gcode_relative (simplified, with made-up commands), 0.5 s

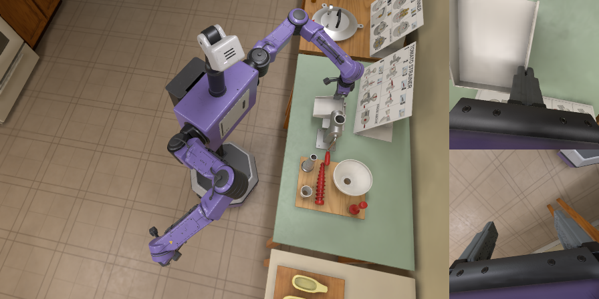R 247 -568 168, 0 0 -100, 0 100 0, 94. L 408 476 136, 0 0 -100, -43 90 0, 2. Base. Camera 486 -447 1378, -27 27 -93, 79 61 -5

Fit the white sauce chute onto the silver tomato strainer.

T2 G91 G1 X0.0 Y0.2 Z-0.4 A0.0 B0.0 C0.0 S21.9
